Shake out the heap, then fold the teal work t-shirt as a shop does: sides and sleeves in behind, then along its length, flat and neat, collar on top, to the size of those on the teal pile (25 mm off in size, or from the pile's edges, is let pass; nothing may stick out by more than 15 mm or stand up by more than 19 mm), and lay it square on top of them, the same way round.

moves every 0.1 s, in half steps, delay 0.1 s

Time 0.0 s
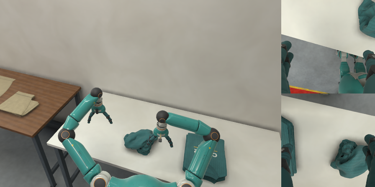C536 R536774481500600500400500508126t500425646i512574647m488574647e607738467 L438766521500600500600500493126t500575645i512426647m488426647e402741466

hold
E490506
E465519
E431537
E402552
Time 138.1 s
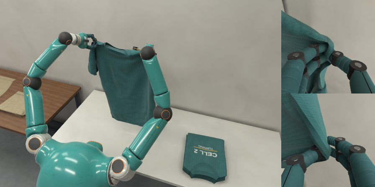C536 R515647545505541591523411539000t500492646i512504648m488504647e532684453 L434646572551541576505411545000t500504647i512493647m488494648e359673497

hold
hold
hold
hold
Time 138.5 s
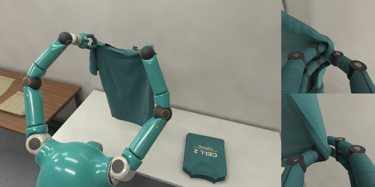C536 R515647545506541591523411539000t500492646i512504648m488504647e532684453 L434647572551541576505411545000t500504647i512493647m488494648e359673497

hold
hold
hold
hold
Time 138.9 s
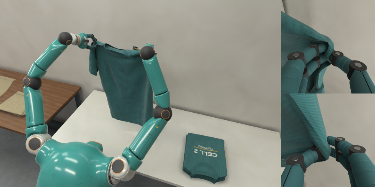C536 R515647545506541591523411539000t500492646i512504648m488504647e532684453 L434646572551541576505411545000t500504647i512493647m488494648e359673497

hold
hold
hold
hold
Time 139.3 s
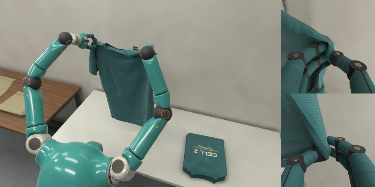C536 R515647545506541591523411539000t500492646i512504648m488504647e532684453 L434646572551541576505411545000t500504647i512493647m488494648e359673497

hold
hold
hold
hold
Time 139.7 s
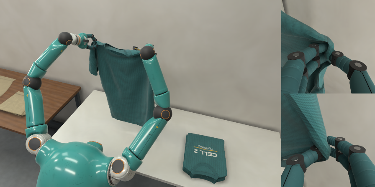C536 R515647545506541591523411539000t500492646i512504648m488504647e532684453 L434646572551541576505411545000t500504647i512493647m488494648e359673497

hold
hold
hold
hold
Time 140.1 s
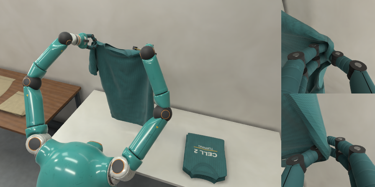C536 R515647545506541591523411539000t500492646i512504648m488504647e532684453 L434646572551541576505411545000t500504647i512493647m488494648e359673497

R501500496499502498500 L497500497501498502500
R501502491497504497500 L494502494499496504500
R502502487494504496500 L491502490499494509500
R501502485494506494500 L490502489499494511500
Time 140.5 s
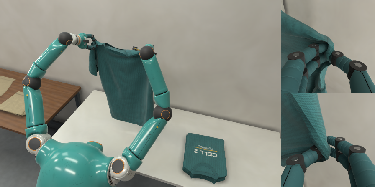C536 R515647544507542591523411539000t500492646i512504648m488504647e532684453 L434647571549542576505411545000t500504647i512493647m488494648e359673497

R503504482493506492500 L489502487499494511500
R503504484493506492500 L487502487499494509500
R502502487494506494500 L491502490499494509500
R499500490 L494502494
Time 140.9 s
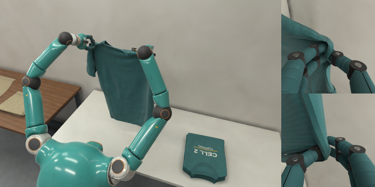C536 R516648540513545588520412543000t500492646i512504648m488504647e532682452 L431647569543546578510412546000t500504647i512493647m488494648e359671495

R501500496497502499500 L497502497499498503500
hold
hold
hold
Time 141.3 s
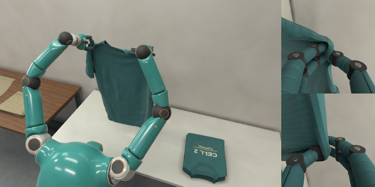C536 R516648539516547587519412544000t500492646i512504648m488504647e531681451 L430648568540548578512413547000t500504647i512493647m488494648e359670494

hold
R509490527 L509490527
R517480553 L517480553
R518484555 L519484557
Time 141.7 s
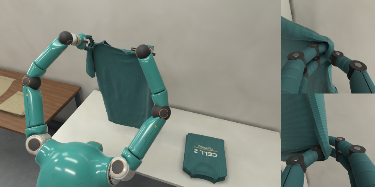C536 R516647541516547587519412544000t500492646i512504648m488504647e529681452 L431647570540547578512413547000t500504647i512493647m488494648e362670495

R513490534 L511490534
R498500486 L496500487
R482514445e554516472 L480514445
R476526426e567522461 L472524427
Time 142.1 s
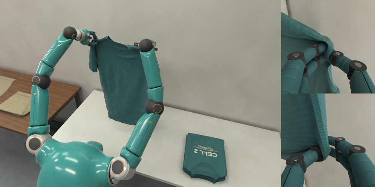C536 R519645548516547587519412545000t500492646i512504648m488504647e523679455 L434645576540548578512413548000t500504647i512493647m488494648e370670496

R473536418 L470534419
R471542411500500500500 L469540411e409508473
R488522456 L484520457
R513480534 L509480535
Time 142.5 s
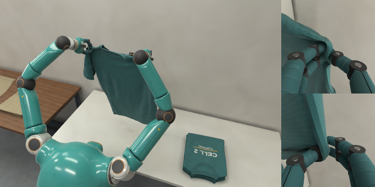C536 R513652531516546587519412543000t500492646i512504648m488504647e537684447 L428652559540547579511412547000t500504647i512493647m488494648e350672492

R528460586 L529462583
R529468589 L529470589
R527470575500500500500 L523472577
R514476542 L512476542
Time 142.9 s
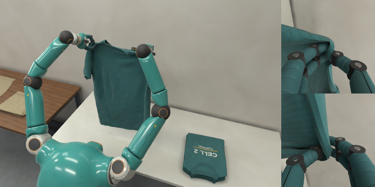C536 R517647543516548587519413545000t500492646i512504648m488504647e528680453 L432647572540549578512413548000t500504647i512493647m488494648e364670495

R496498487 L494498487
R485518446 L479516448
R478530427e568522463 L471526430502498499500
R472542412 L468540414e400508478
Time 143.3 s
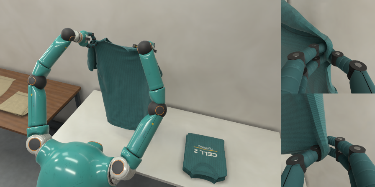C536 R517646543516547587519412544000t500492646i512504648m488504647e527680453 L432646572540548578512413547000t500504647i512493647m488494648e365670495

R472546412 L468544416
R493510479 L489508480
R522472560 L517472560
R531462597 L531464597
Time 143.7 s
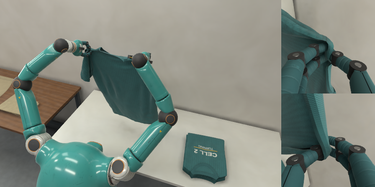C536 R513651529516546587519412543000t500492646i512504648m488504647e537683446 L427651558540546579511412546000t500504647i512493647m488494648e350671492

R530468593 L530470593
R516478549 L514478550
R495496485 L494494487
R485510448 L480508452
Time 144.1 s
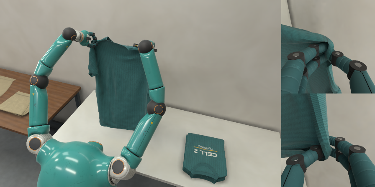C536 R519646548516548586519413545000t500492646i512504648m488504647e524678455 L434646576540549578513413548000t500504647i512493647m488494648e370670495

R488516456 L482514457
R495514478 L489514480
R499508496
R499502498
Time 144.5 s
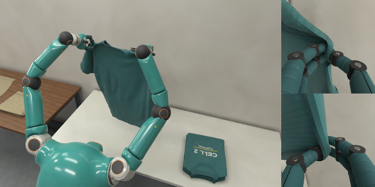C536 R516648539516546587519412544000t500492646i512504648m488504647e531681451 L431648568540547579512412547000t500504647i512493647m488494648e360670494

hold
hold
hold
L500500500
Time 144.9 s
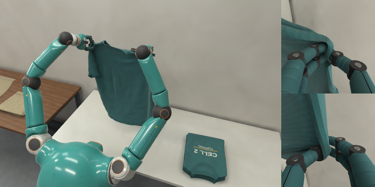C536 R516648539516547587519412544000t500492646i512504648m488504647e531681451 L430648568540547579512412547000t500504647i512493647m488494648e360671494

hold
hold
hold
hold
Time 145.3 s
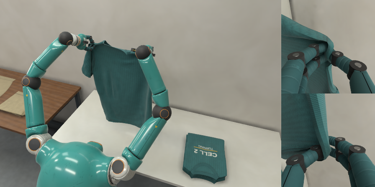C536 R516648539516547587519412544000t500492646i512504648m488504647e531681451 L430648568540547579512412547000t500504647i512493647m488494648e360670494

hold
hold
hold
hold
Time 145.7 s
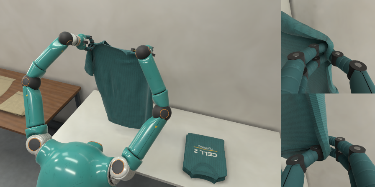C536 R516648539516547587519412544000t500492646i512504648m488504647e531681451 L430648568540547579512412547000t500504647i512493647m488494648e360670494

hold
hold
hold
hold
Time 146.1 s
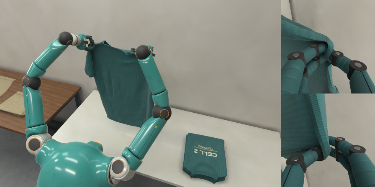C536 R516648539516547587519412544000t500492646i512504648m488504647e531681451 L430648568540547579512412547000t500504647i512493647m488494648e360670494

hold
hold
hold
hold
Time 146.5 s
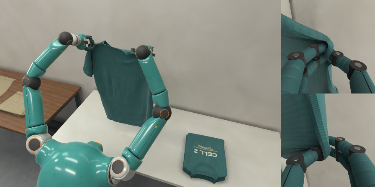C536 R516648539516547587519412544000t500492646i512504648m488504647e531681451 L430648568540547579512412547000t500504647i512493647m488494648e360670494

hold
hold
hold
hold
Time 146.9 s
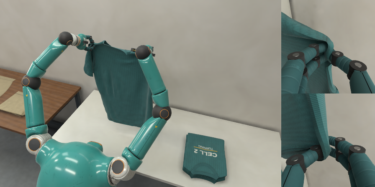C536 R516648539516547587519412544000t500492646i512504648m488504647e531681451 L430648568540547579512412547000t500504647i512493647m488494648e360670494

hold
hold
hold
hold
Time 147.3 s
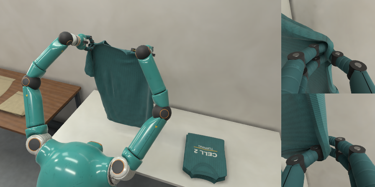C536 R516648539516547587519412544000t500492646i512504648m488504647e531681451 L430648568540547579512412547000t500504647i512493647m488494648e360670494

hold
hold
hold
hold
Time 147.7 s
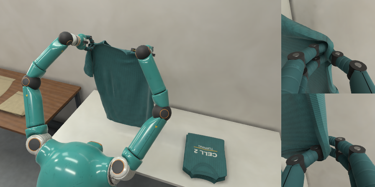C536 R516648539516547587519412544000t500492646i512504648m488504647e531681451 L430648568540547579512412547000t500504647i512493647m488494648e360670494

hold
hold
hold
hold
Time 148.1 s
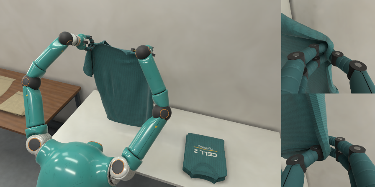C536 R516648539516547587519412544000t500492646i512504648m488504647e531681451 L430648568540547579512412547000t500504647i512493647m488494648e360670494

hold
hold
hold
hold
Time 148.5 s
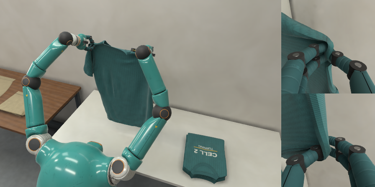C536 R516648539516547587519412544000t500492646i512504648m488504647e531681451 L430648568540547579512412547000t500504647i512493647m488494648e360670494

hold
hold
hold
hold
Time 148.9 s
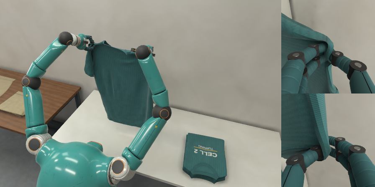C536 R516648539516547587519412544000t500492646i512504648m488504647e531681451 L430648568540547579512412547000t500504647i512493647m488494648e360670494

hold
hold
hold
B500499501
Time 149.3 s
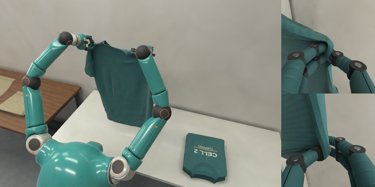C536 R516648539516547587519412544000t500492646i512504648m488504647e531681451 L430648568540547579512412547000t500504647i512493647m488494648e360670494

B499497503
R502500499 B499494505
B498490508
B498487511
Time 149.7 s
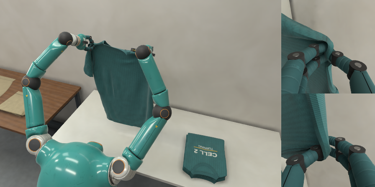C536 R516648539515547587519412544000t500492646i512504648m488504647e532681452 L430648568539547579511412547000t500504647i512493647m488494648e360670493

B497484513
B497481515
B496478518
B496476520
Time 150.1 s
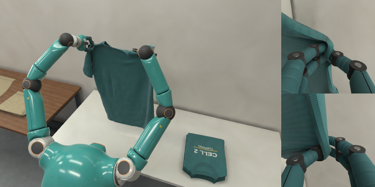C536 R517648539512547587517412545000t500492646i512504648m488504647e537681452 L431648564536547580509412547000t500504647i512493647m488494648e363670487

B496473522
B495471523
B495469525
B495467527
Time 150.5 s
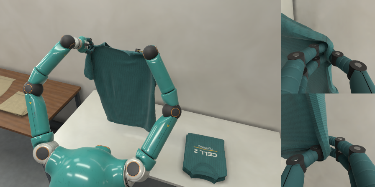C536 R520648540506547588514412546000t500492646i512504648m488504647e545681454 L431648559531547583506412548000t500504647i512493647m488494648e369670478

B494465529
B494464530
B494463530
B494462531
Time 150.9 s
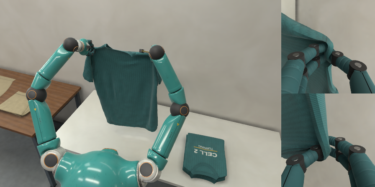C536 R522648540499547588510412547000t500492646i512504648m488504647e555681457 L433648552523547585502412548000t500504647i512493647m488494648e378671466

B494461532
B494460532
L500500500 B494460532
B494461532
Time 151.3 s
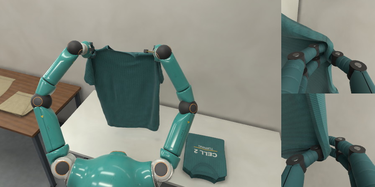C536 R526648541490547588505412548000t500492646i512504648m488504647e566681462 L436648544515547587497412548000t500504647i512493647m488494648e389671453

B494461532
B494461532
B494462531
B494463530
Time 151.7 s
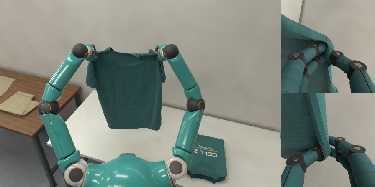C536 R529648543482547586501412548000t500492646i512504648m488504647e577681468 L439648537507547588493412548000t500504647i512493647m488494648e402671442

B494464529
B495466528
B495468527
B495470525
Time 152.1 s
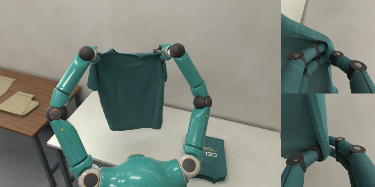C536 R532648544474547584497412548000t500492646i512504648m488504647e586681474 L443648531499547588489412547000t500504647i512493647m488494648e414671433

B495472523
B496475521
B496477519
B496480516
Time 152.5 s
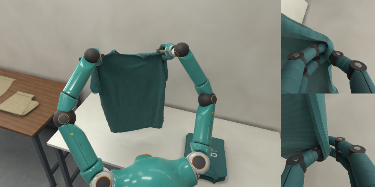C536 R534648546468547582493412547000t500492646i512504648m488504647e593681479 L446648526493547588485412546000t500504647i512493647m488494648e424671426

B497482514
B498485512
B498488510
B498492507
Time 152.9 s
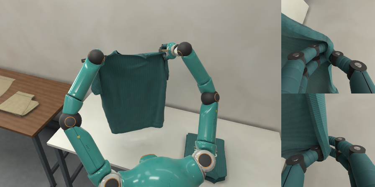C536 R535648547465547581491412547000t500492646i512504648m488504647e597681483 L449648523489547587483412545000t500504647i512493647m488494648e431670422

B499495505
hold
hold
hold
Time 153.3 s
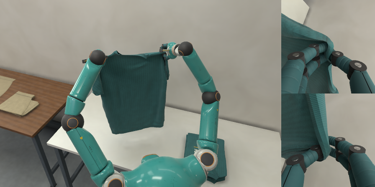C536 R536648547463547580490412547000t500492646i512504648m488504647e598681484 L449648522487547587483412545000t500504647i512493647m488494648e433670421

hold
hold
hold
hold
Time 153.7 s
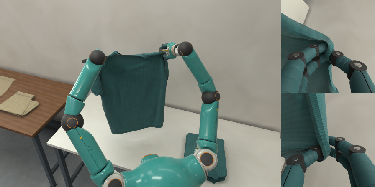C536 R535648547463547580490412547000t500492646i512504648m488504647e598681484 L449648522487547587483412545000t500504647i512493647m488494648e433671421

hold
hold
hold
hold
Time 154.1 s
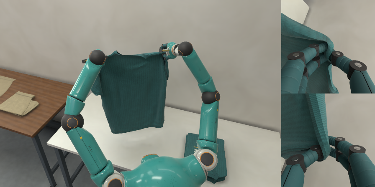C536 R535648547463547580490412547000t500492646i512504648m488504647e598681484 L449648522487547587483412545000t500504647i512493647m488494648e433671421

hold
hold
hold
hold
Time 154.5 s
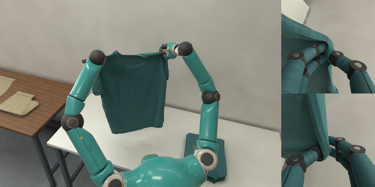C536 R535648547463547580490412547000t500492646i512504648m488504647e598681484 L449648522487547587483412545000t500504647i512493647m488494648e433670421

hold
hold
hold
hold
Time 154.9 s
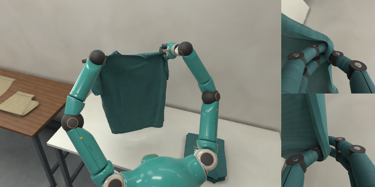C536 R535648547463547580490412547000t500492646i512504648m488504647e598681484 L449648522487547587483412545000t500504647i512493647m488494648e433670421

hold
hold
hold
hold
hold
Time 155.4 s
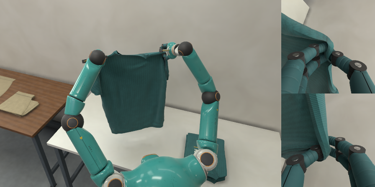C536 R535648547463547580490412547000t500492646i512504648m488504647e598681484 L449648522487547587483412545000t500504647i512493647m488494648e433670421

hold
hold
hold
hold
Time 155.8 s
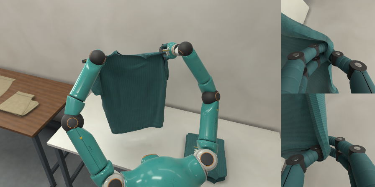C536 R535648547463547580490412547000t500492646i512504648m488504647e598681484 L449648522487547587483412545000t500504647i512493647m488494648e433670421

hold
hold
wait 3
R503502505501498498500 L508500494500496500500
R507504511502496499500 L517504486502494501500
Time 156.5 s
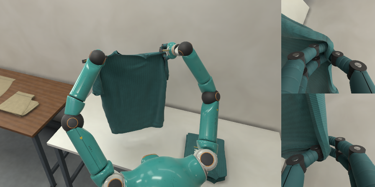C536 R535648547463547580490412547000t500492646i512504648m488504647e598681484 L449648522487547587482413545000t500504647i512493647m488494648e433670421

R513506519505494497500 L527506481501490502500
R516506522506494495500 L532508476501486502500
R518506524506494495500 L537508476503484503500
R516506524506492495500 L537508474503486503500
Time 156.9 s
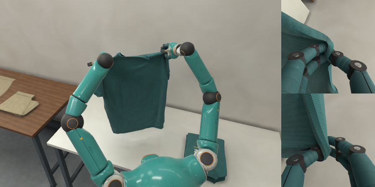C536 R538649551461545580486411544000t500492646i512504648m488504647e600683485 L455649517479546586480412542000t500504647i512493647m488494648e434669419

R516508524506492495500 L539508476501486502500
R516508522506492495500 L539508476501484502500
R517508520506492495500 L538510478501484502500
R517508520506492495500 L538508478501486502500
